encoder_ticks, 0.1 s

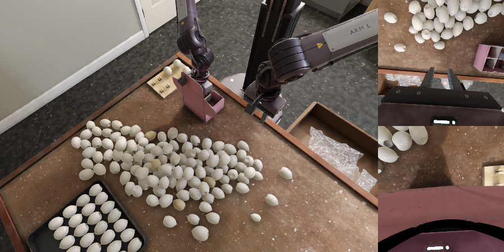R joints 41 9 -76 57 -42 -48 111, 498 -14 799, 26 -3 -97, -7 -100 2, 37. L joints 56 48 -76 86 -75 -22 118, 473 258 933, 1 0 -100, -7 -100 0, 34. Torso joints 902. Base. Camera 879 381 1590, -31 -37 -88, -67 74 -7
2509,2147,1180,2691,1574,1497,3314,37,2683,2592,1187,3026,1190,1802,3394,34,902,0,0,2048

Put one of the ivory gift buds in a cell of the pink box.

2509,2149,1181,2694,1572,1496,3314,47,2683,2592,1187,3026,1190,1802,3394,34,902,0,0,2048
